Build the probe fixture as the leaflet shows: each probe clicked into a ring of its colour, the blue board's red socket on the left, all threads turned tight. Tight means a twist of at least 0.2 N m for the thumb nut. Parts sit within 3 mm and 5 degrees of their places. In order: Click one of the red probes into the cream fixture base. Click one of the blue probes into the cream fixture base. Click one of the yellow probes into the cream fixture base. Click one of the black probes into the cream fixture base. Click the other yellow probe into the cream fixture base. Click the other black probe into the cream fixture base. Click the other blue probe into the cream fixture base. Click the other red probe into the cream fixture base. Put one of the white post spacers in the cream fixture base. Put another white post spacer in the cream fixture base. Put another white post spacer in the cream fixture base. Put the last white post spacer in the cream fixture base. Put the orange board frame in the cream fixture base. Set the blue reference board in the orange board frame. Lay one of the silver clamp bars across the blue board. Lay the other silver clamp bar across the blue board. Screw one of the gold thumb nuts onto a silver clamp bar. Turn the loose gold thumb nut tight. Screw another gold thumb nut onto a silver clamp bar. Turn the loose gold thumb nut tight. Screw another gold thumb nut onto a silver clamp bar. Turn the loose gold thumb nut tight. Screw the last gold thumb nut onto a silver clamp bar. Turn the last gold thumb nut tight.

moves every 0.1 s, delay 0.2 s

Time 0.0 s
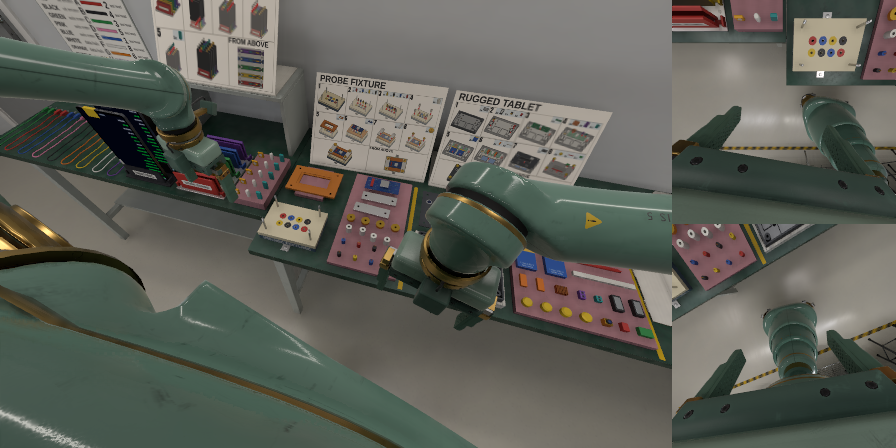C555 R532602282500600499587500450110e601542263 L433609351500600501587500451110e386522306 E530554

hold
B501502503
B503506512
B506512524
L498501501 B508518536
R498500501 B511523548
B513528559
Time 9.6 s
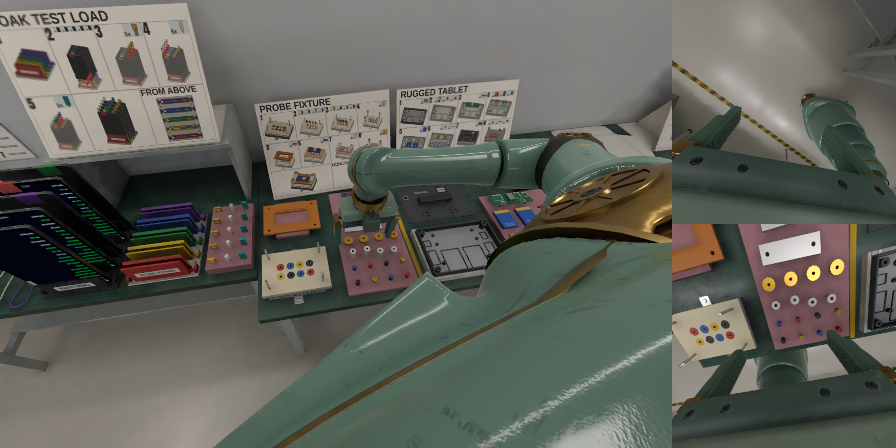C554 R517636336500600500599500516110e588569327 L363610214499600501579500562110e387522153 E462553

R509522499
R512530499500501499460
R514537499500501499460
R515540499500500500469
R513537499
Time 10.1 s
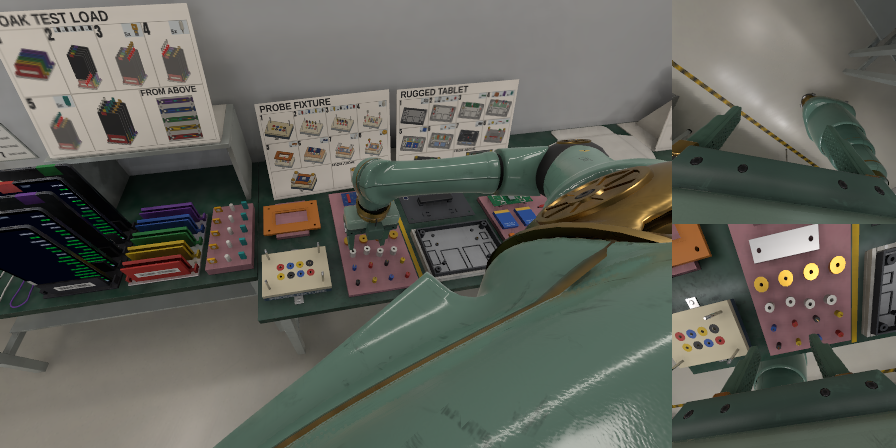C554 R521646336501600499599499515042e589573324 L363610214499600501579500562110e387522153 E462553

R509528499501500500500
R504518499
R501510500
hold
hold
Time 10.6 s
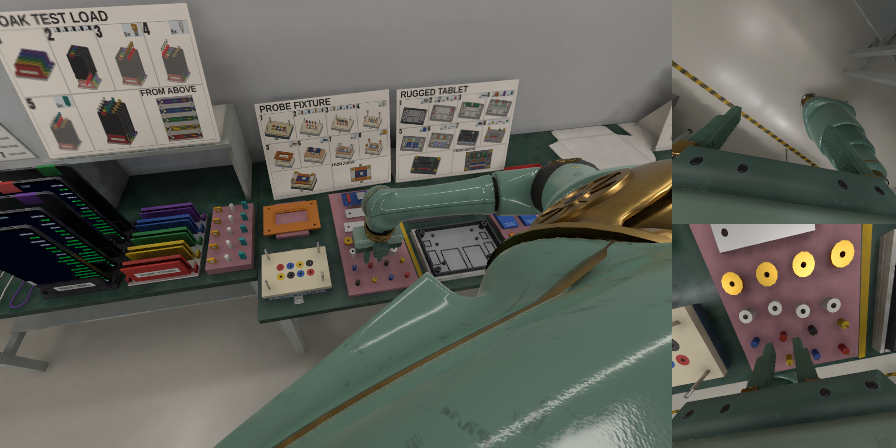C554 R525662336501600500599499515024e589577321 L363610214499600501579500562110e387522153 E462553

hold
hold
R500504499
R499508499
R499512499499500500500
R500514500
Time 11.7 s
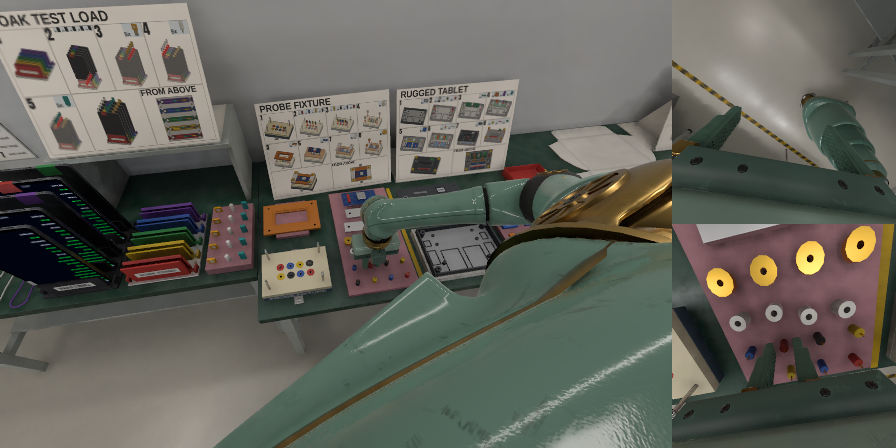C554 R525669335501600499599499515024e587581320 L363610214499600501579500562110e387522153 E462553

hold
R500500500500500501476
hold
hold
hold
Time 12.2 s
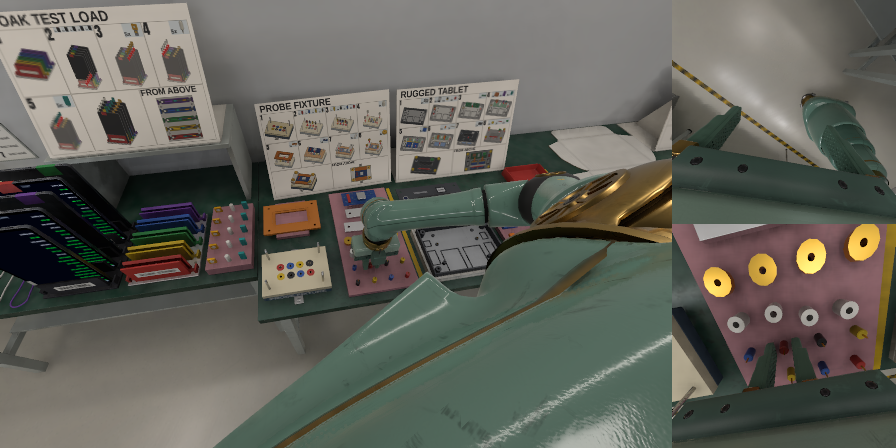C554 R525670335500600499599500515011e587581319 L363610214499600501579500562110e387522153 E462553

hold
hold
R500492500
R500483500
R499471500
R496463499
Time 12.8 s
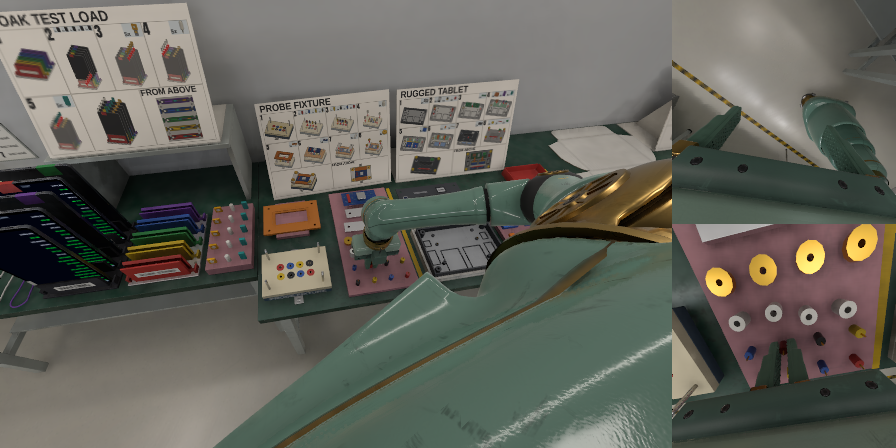C554 R525666336500600499599500515010e588580320 L363610214499600501579500562110e387522153 E462553

R485458499
R472460499
R457470498
R449482498
R444492497
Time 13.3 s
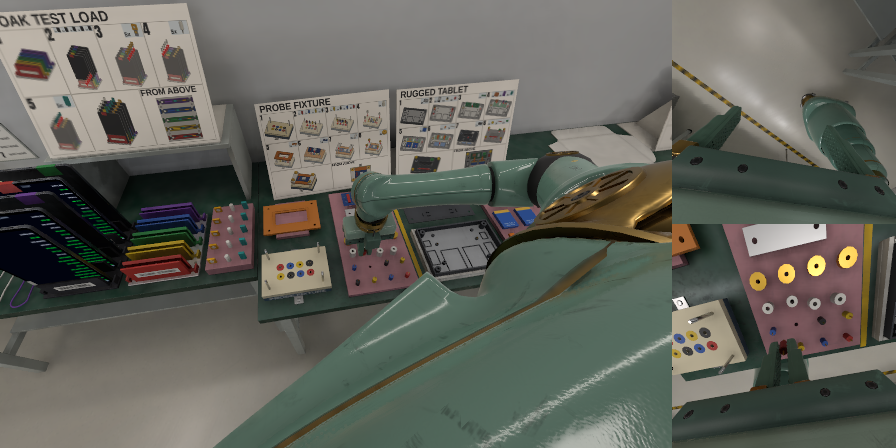C554 R514648335500600499599500515010e584577325 L363610214499600501579500562110e387522153 E462553

R443497497
R443499497
R444499497
R444499497
R444501498
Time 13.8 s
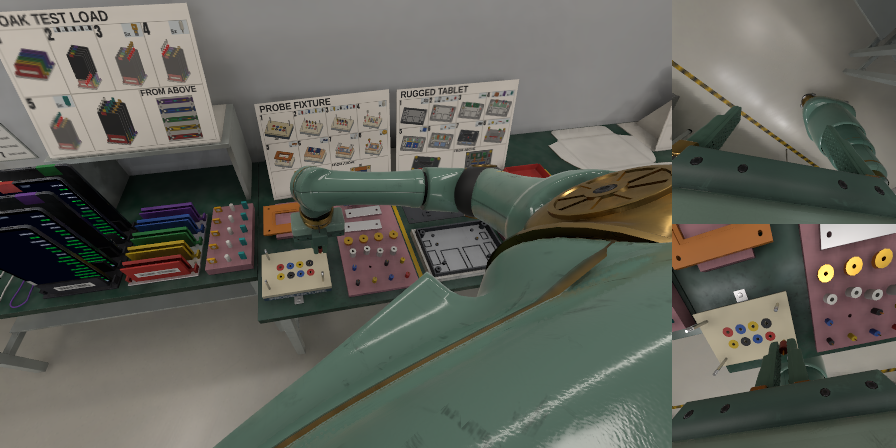C554 R485646334501600499599500516010e557586329 L363610214499600500579500562110e387522153 E462553

R451513498
R461525498
R478531499
R492530500
R501523500
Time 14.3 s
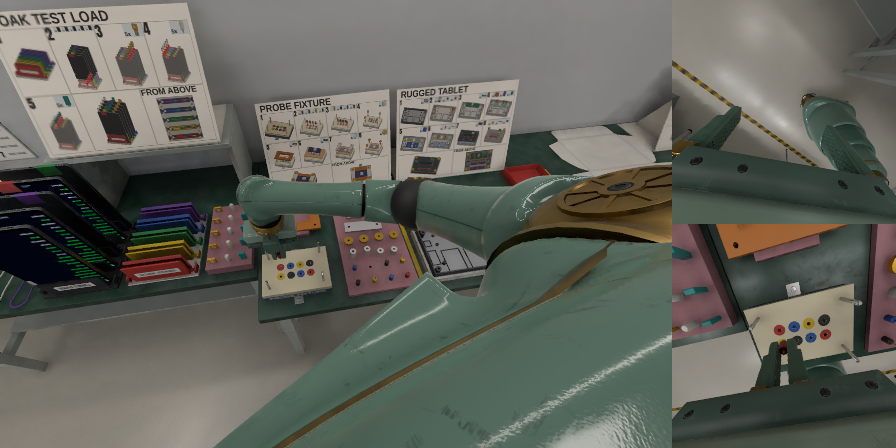C554 R463654333501600499599499516010e534590324 L363610214499600500579500562110e387522153 E462553

R502514499
hold
R501502500
hold
hold
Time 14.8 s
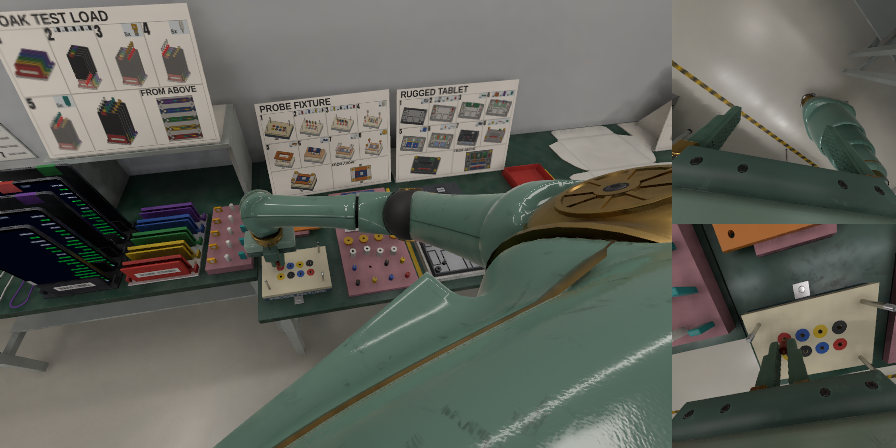C554 R463661333500600500599500516010e533593322 L363610214499600501579500562110e387522153 E462553

R501500500
R501501499
R501503499
R500505500
R500506500
R500505500
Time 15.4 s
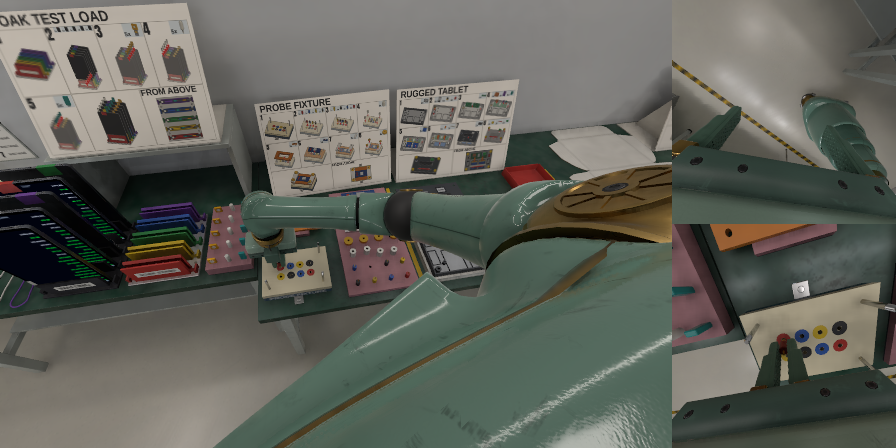C554 R463662333500600500599500516010e533593321 L363610214499600501579500562110e387522153 E462553

R501503500501501500500
hold
hold
R501505500
R501507500
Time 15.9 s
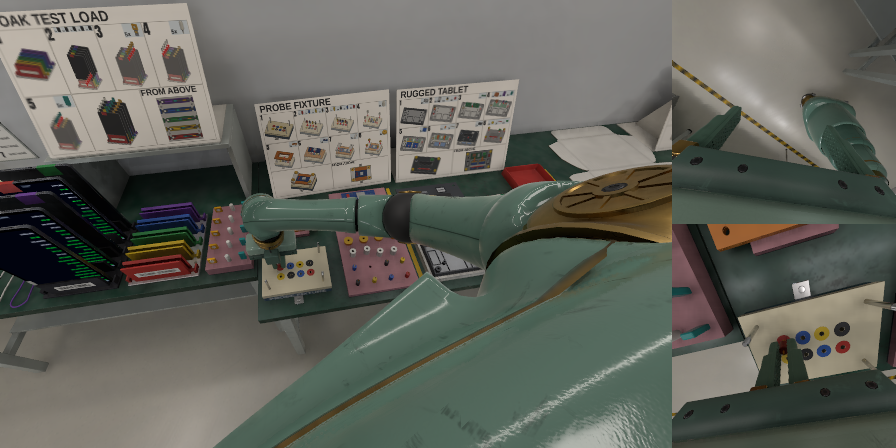C554 R463663333500600500599500515010e533593321 L363610214499600501579500562110e387522153 E462553

R501509500
R501510500
hold
hold
hold
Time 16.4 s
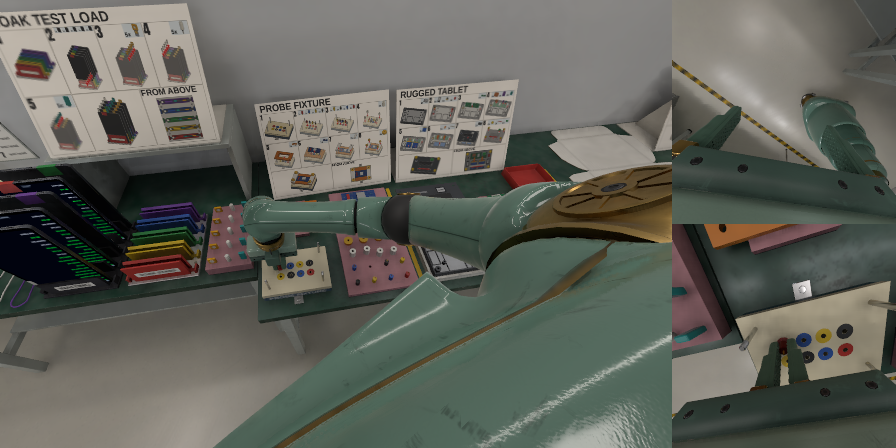C554 R463665333500600500599500515010e532594321 L363610214499600501579500562110e387522154 E462553

R501503500
R501500501500500500510
R501500501500500500509
hold
R500499499
R500498499
R500493500
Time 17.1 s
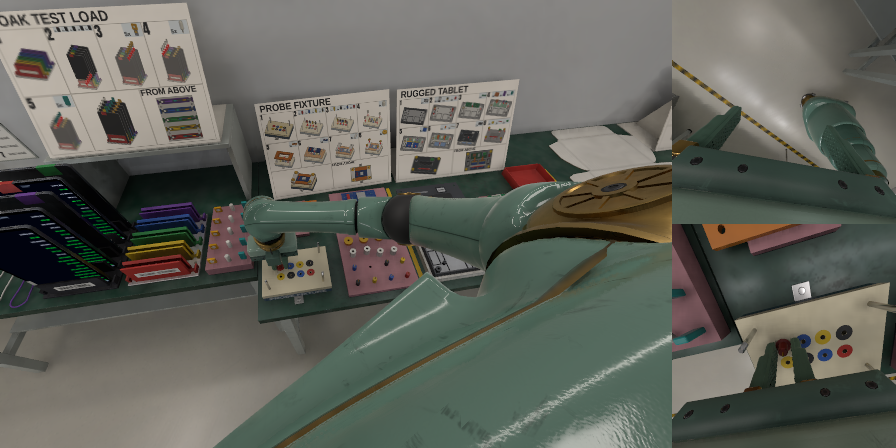C554 R463665333500600500599500515019e533594320 L363610214499600501579500562110e387522153 E462553

R500485500
R502474500
R508468500
R522470500
R537476501
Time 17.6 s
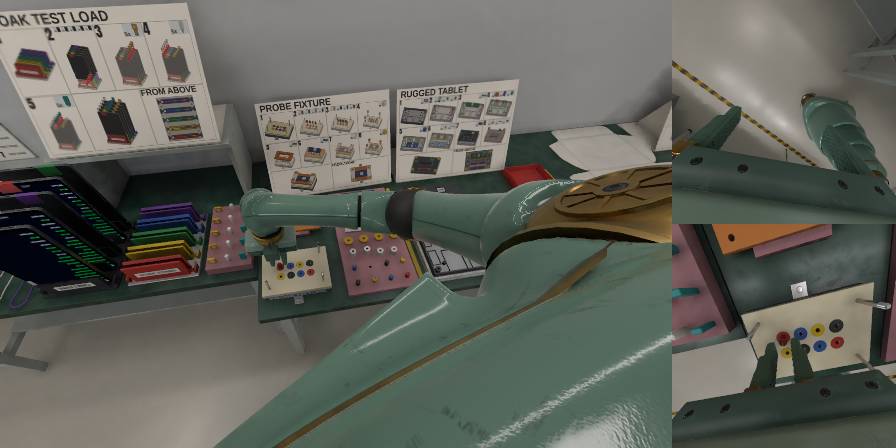C554 R464656333499600501599500515019e536592323 L363610214499600501579500562110e387522153 E462553

R547486501
R551494501499500499503
R552499501
R553500501
R553500501
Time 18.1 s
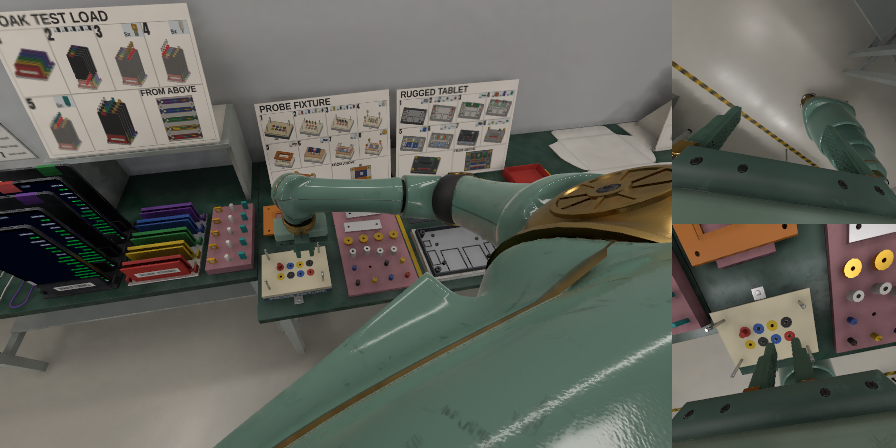C554 R487649334500600500599500515022e559587327 L363610214499600501579500562110e387522153 E462553

R552502501
R547512501
R538522500
R523527500
R510527500
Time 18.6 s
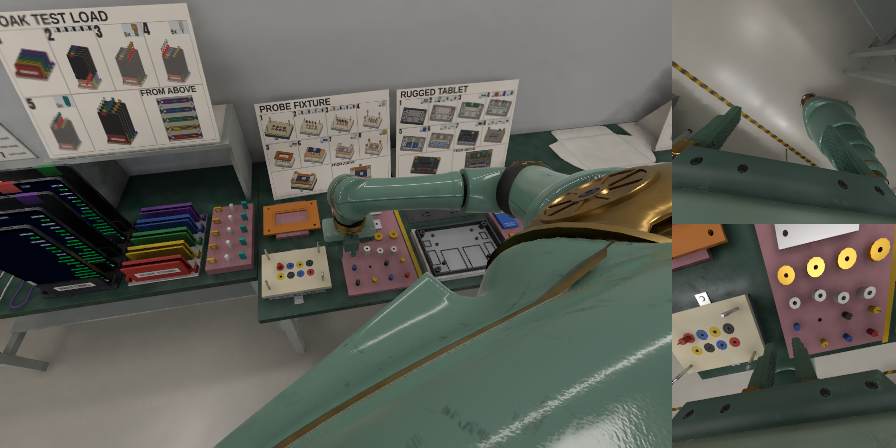C554 R511653334500600500599500515022e581581324 L363610214499600501579500562110e387522153 E462553

R502520500
R501512500
hold
hold
hold
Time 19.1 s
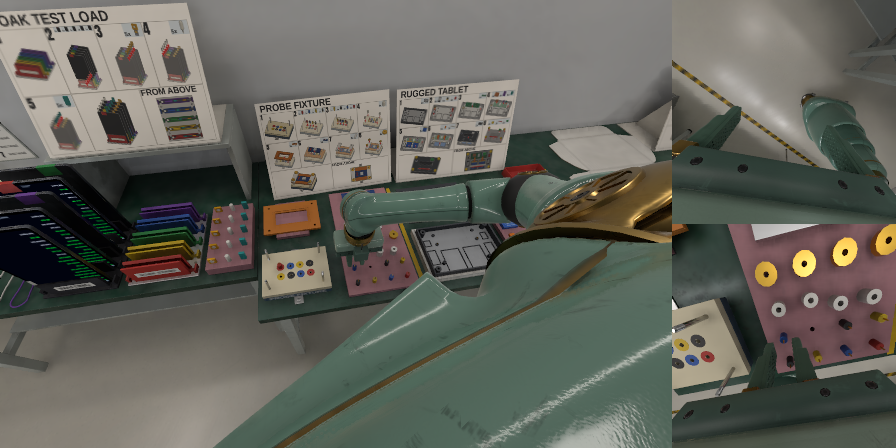C554 R514662334500600499599500515022e581583322 L363610214499600501579500562110e387522153 E462553

hold
hold
R499499500
hold
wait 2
R500504499500499500500
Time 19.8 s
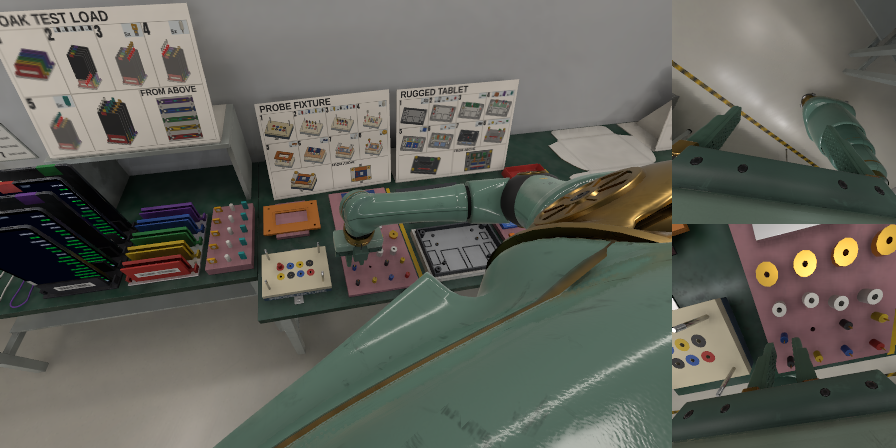C554 R514662334500600500599500515022e581583322 L363610214499600501579500562110e387522153 E462553

R500508499
R501513500
R501514500
R501512500
R500509499
R500505500
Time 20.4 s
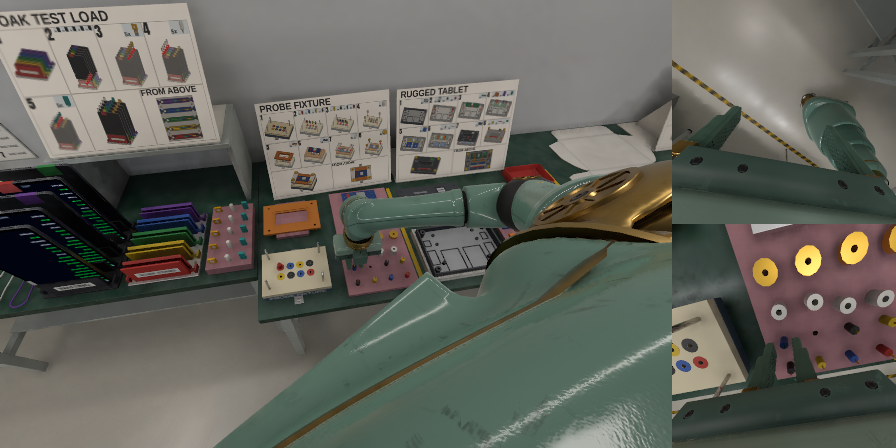C554 R514667334500600499599500516022e579586321 L363610214499600501579500562110e387522153 E462553

R500503500
hold
hold
R500499500500500500478
hold
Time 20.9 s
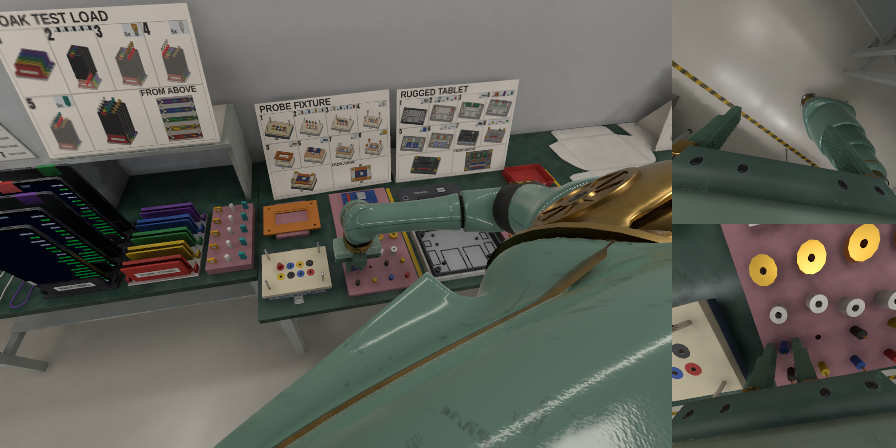C554 R514670334500600499599500516022e579587320 L363610214499600501579500562110e387522153 E462553

hold
hold
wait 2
R500493500
R500485500
R500474500
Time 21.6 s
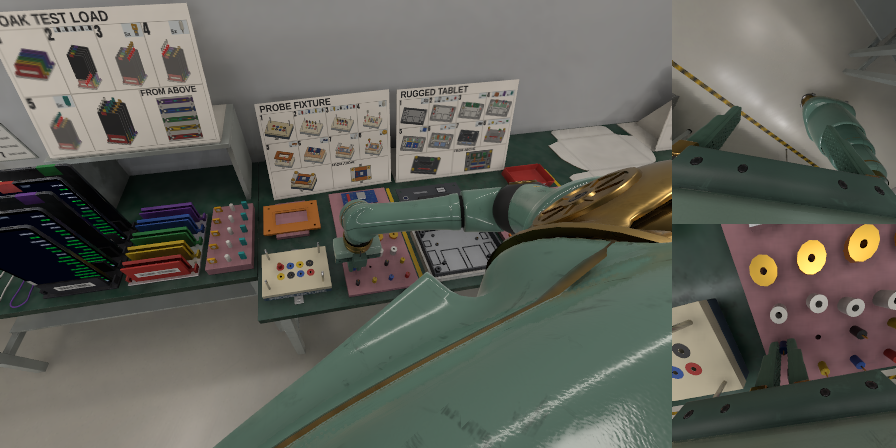C554 R514669334500600499599500516010e579586321 L363610214499600501579500562110e387522153 E462553

R498466499
R489460500
R477460500
R464468500
R455479499
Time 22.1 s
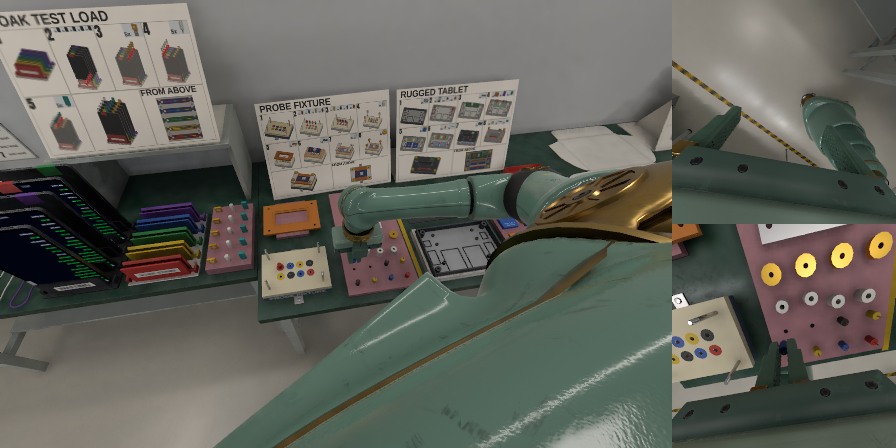C554 R510653334500600500599500516010e579581325 L363610214499600501579500562110e387522153 E462553

R450489499
R448495500
R448499500e449514500
R450501500e451512496
R456513500
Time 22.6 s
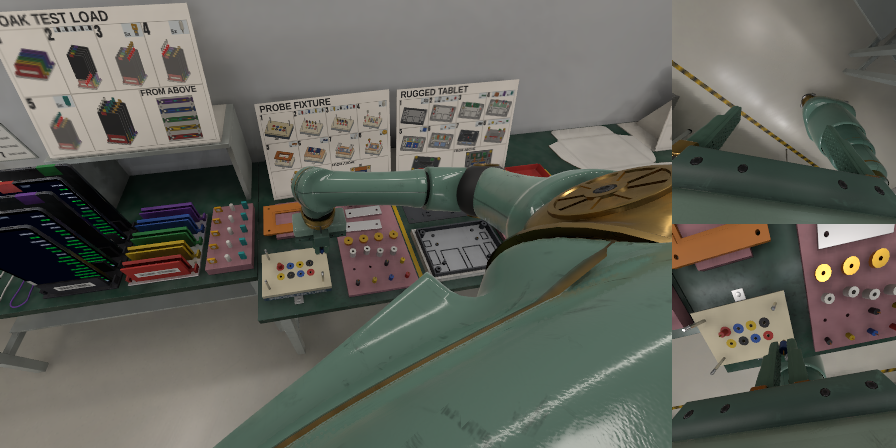C554 R487646334501600499599499516010e556587329 L363610214499600500579500562110e387522153 E462553

R467526500
R482532499
R494530500
R500521500
R502512500
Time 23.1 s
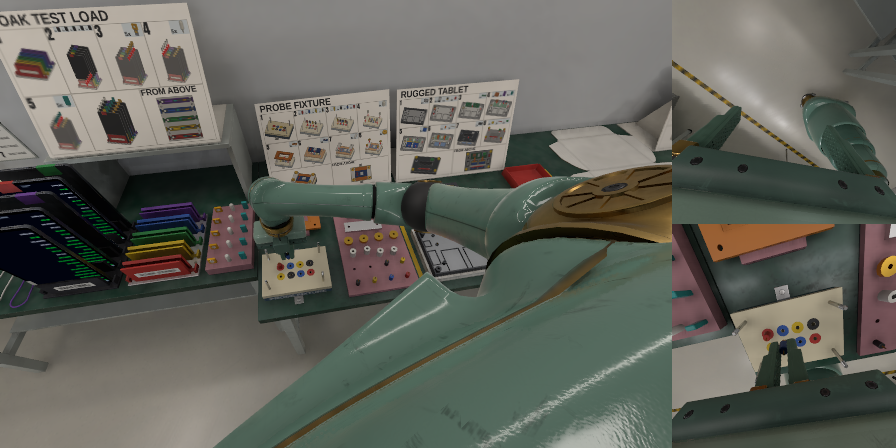C554 R469656334501600499599499516010e540592323 L363610214499600501579500562110e387522153 E462553

R501505500
R501502500
hold
hold
hold
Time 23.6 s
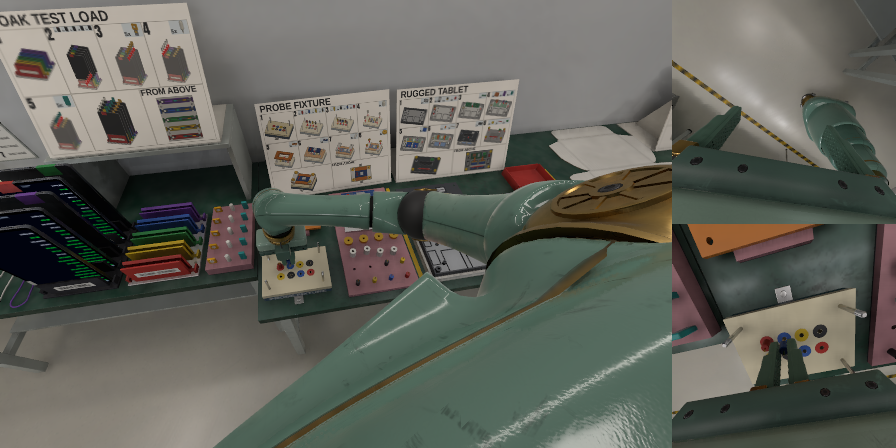C554 R470660334500600500599500516010e540593322 L363610214499600501579500562110e387522153 E462553

hold
R500501500
R500503500
R500505500
R501506500
R501505500
hold
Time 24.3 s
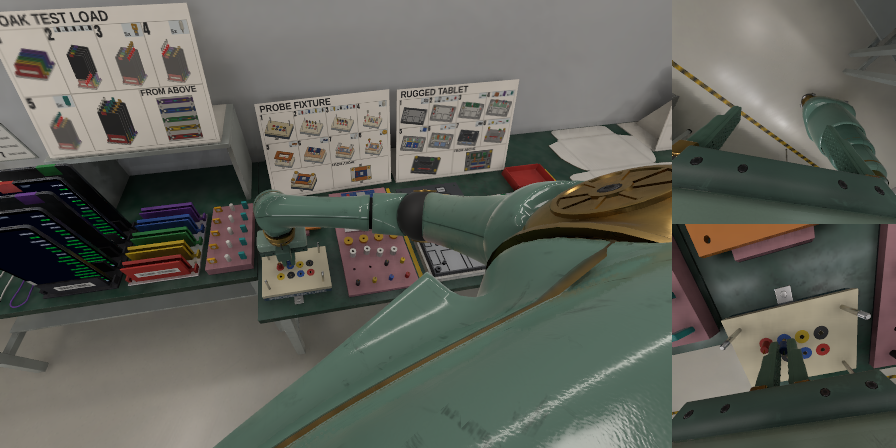C554 R470662334500600500599500516010e539594322 L363610214499600501579500562110e387522153 E462553

hold
R500501500
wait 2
R500504500
R500507500
R500508500
R500509500
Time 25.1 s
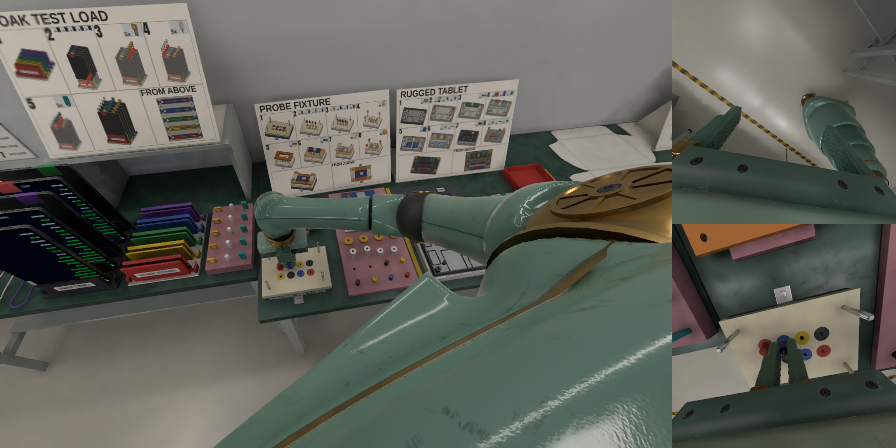C554 R469663334500600500599500516010e539594322 L363610214499600501579500562110e387522154 E462553

hold
R500506500
hold
hold
R500502500
R500500500500500500510
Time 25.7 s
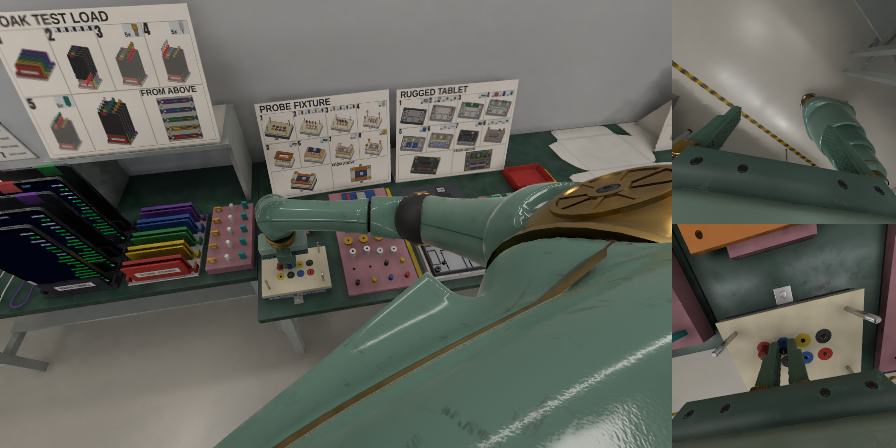C554 R469665334500600500599500516010e538595321 L363610214499600501579500562110e387522154 E462553

R500500500500500500509
hold
hold
hold
hold
R500498500
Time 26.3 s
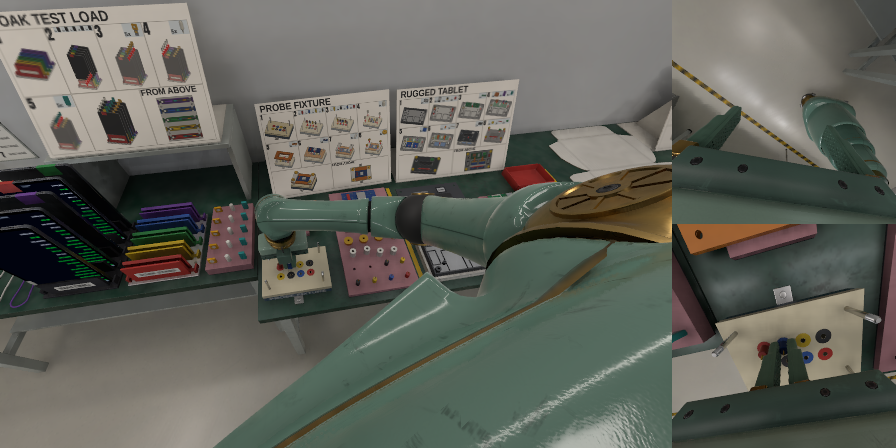C554 R470665334501600500599499516019e539595321 L363610214499600501579500562110e387522153 E462553

R500492500
R501483500
R505473499
R511466498
R526469495
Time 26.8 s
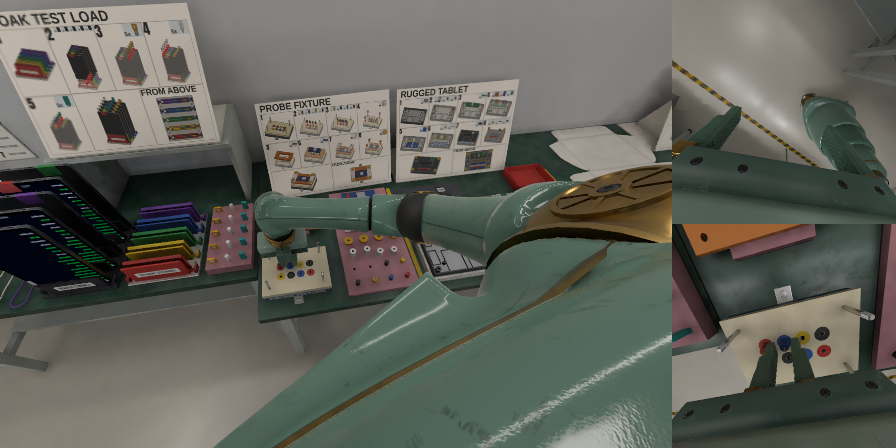C554 R470660334500600500599500516019e541593323 L363610214499600501579500562110e387522153 E462553

R542477493
R554489491
R557496491499500499503
R557500491
R557501491500500500500
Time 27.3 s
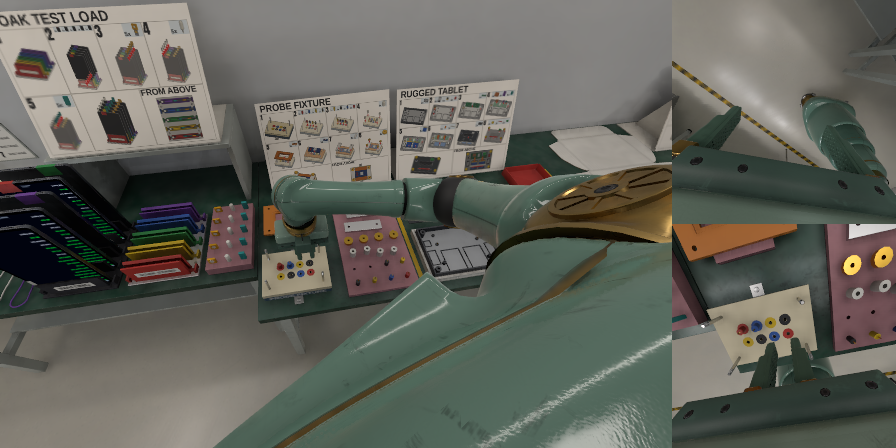C554 R488649331500600500599500516019e563588326 L363610214499600501579500562110e387522153 E462553

R557501490
R557502490
R553510491
R544519493
R528526496
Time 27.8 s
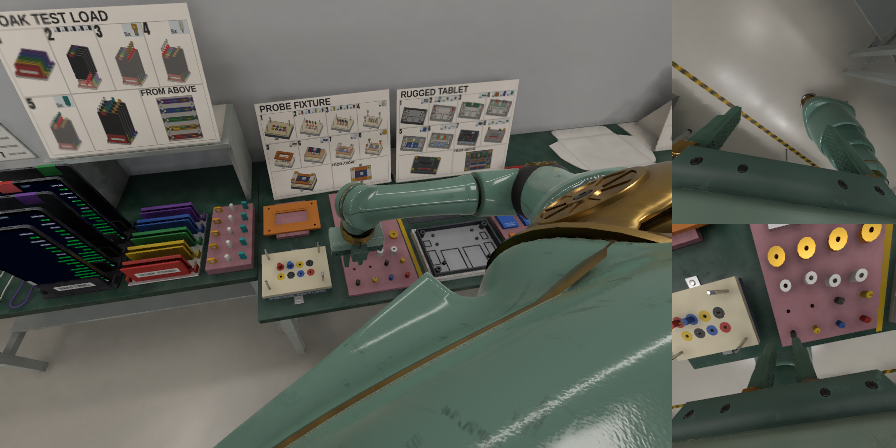C554 R517649326500600500599500516022e589576322 L363610214499600501579500562110e387522153 E462553

R513529498
R503522499
R500513499
hold
R500501500
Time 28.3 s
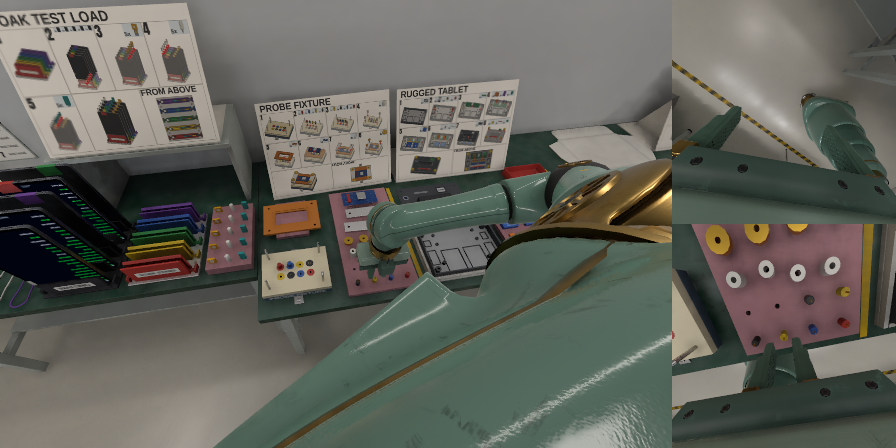C554 R527661324500600500599500516022e593577319 L363610214499600501579500562110e387522153 E462553

hold
hold
R500504500
R500508500
R500512500
R501514500
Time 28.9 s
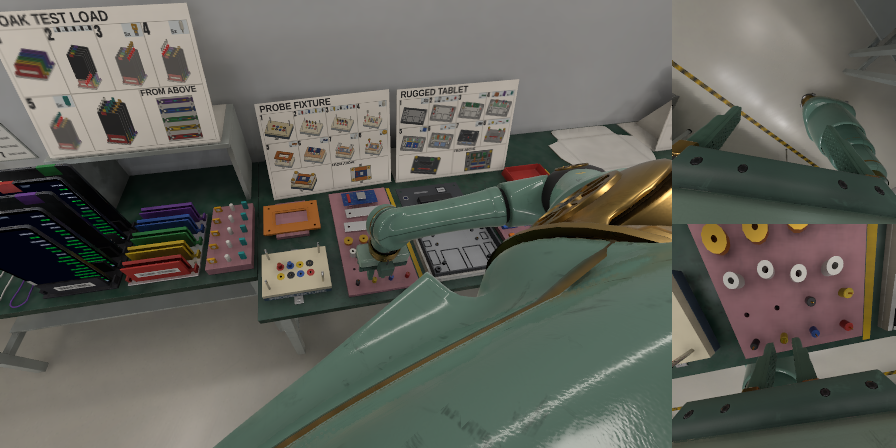C554 R527663324500600500599500516022e592578318 L363610214499600501579500562110e387522153 E462553

R500512499
R500508500
R500505500
R501503500
hold
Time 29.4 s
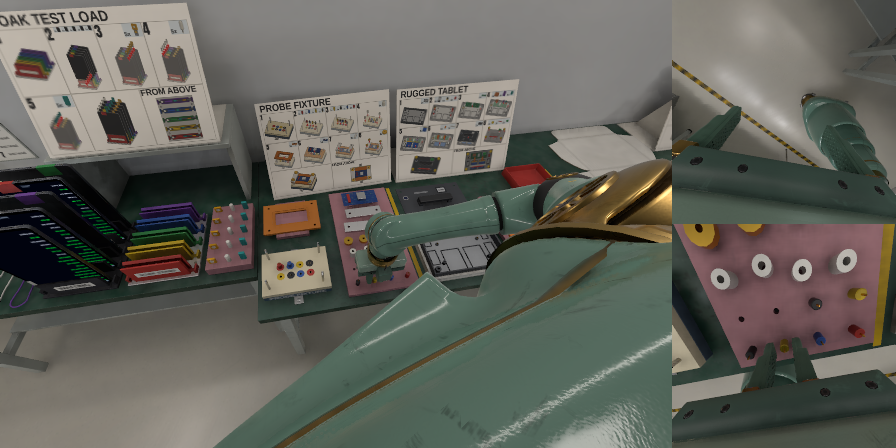C554 R527669325500600500599500516022e591581317 L363610214499600501579500562110e387522153 E462553

R500500500
R500500500500500500478
hold
hold
hold
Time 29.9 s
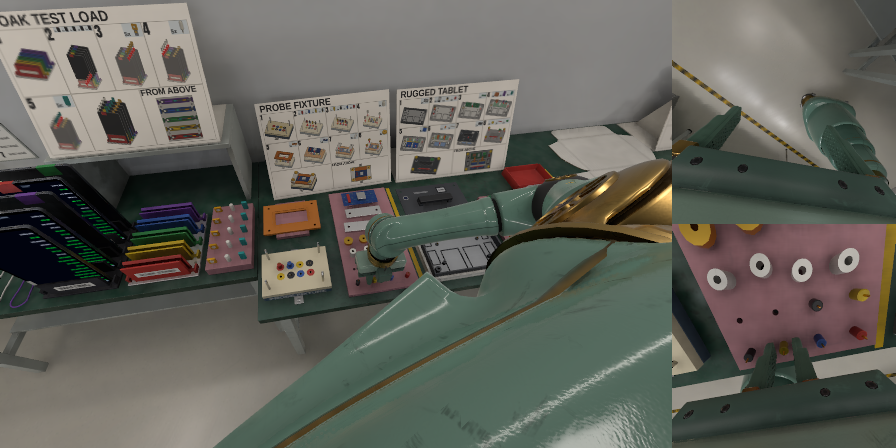C554 R527669325500600500599500516010e591581317 L363610214499600501579500562110e387522153 E462553

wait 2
R500492499
R500483499
R499471500
R496462501
R484458504
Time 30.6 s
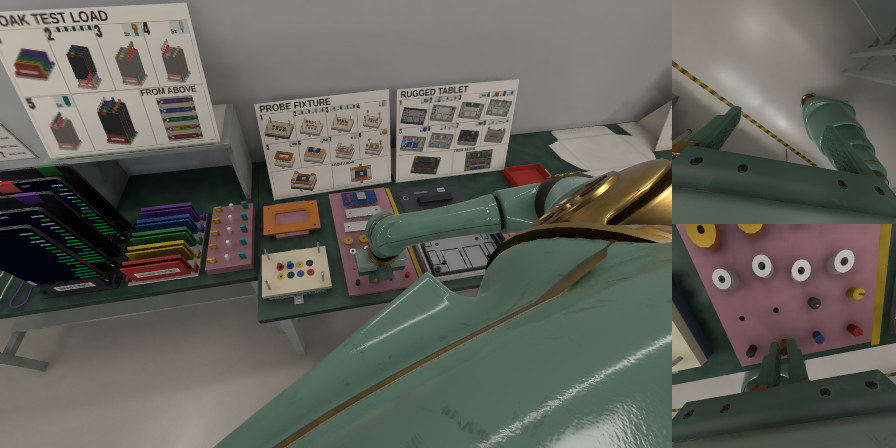C554 R527665324500600500599500516010e592577318 L363610214499600501579500562110e387522153 E462553

R470461506
R457471509
R449482510
R444492511
R443497511
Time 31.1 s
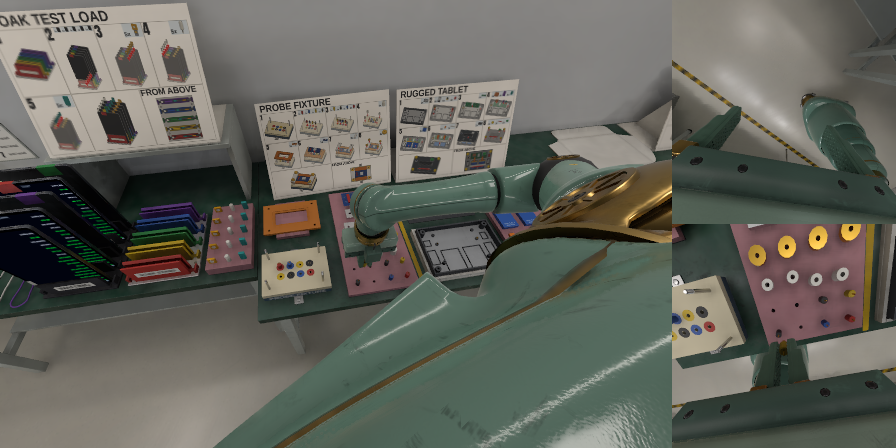C554 R513647328500600500599500516010e582580325 L363610214499600501579500562110e387522153 E462553

R443499511
R445501511
R450512510
R460524508
R477531505
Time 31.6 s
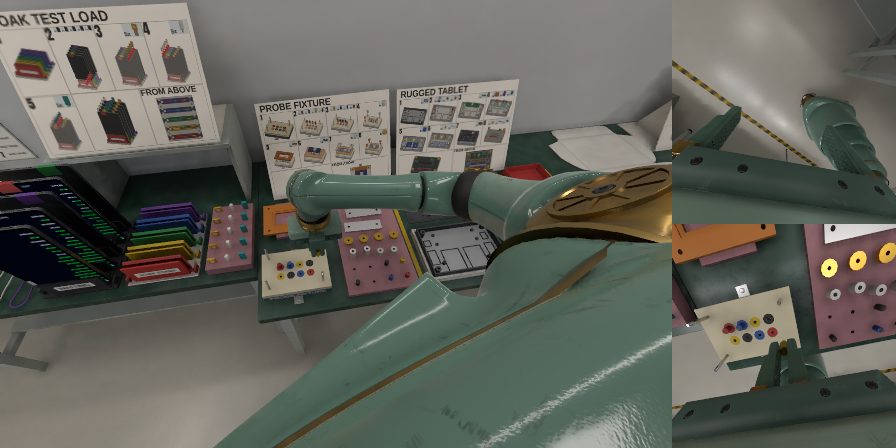C554 R484646333501600500599499516010e553588327 L363610214499600500579500562110e387522153 E462553

R492530502
R500523501
R502514500
R502507500
hold
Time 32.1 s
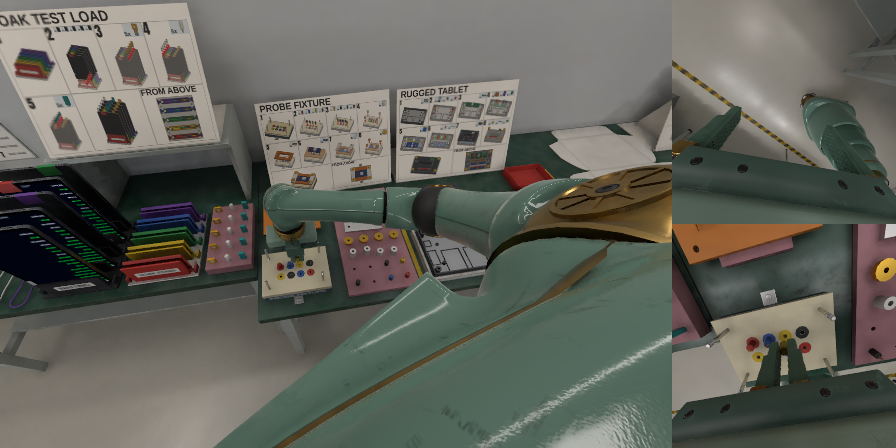C554 R476659335500600500599500516010e546593323 L363610214499600501579500562110e387522153 E462553

hold
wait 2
R500500500
R500501500
R500503500
R500505500
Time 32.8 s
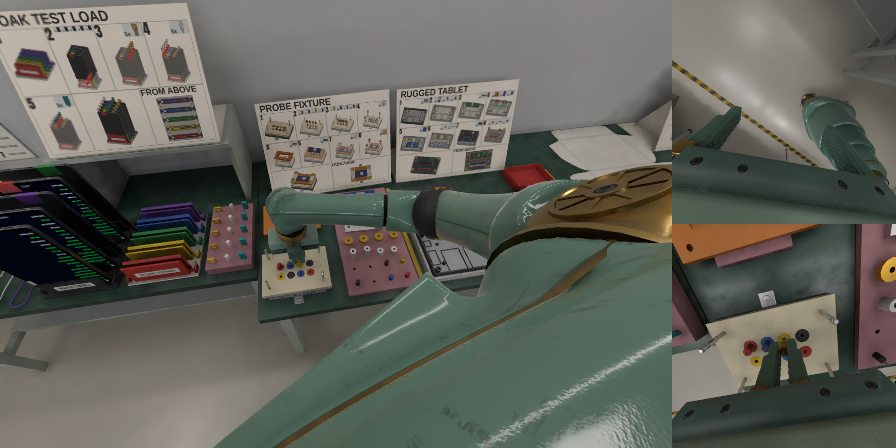C554 R476661335500600500599500516010e546593323 L363610214499600501579500562110e387522153 E462553

R500505499
R500505499
hold
R500502500
hold
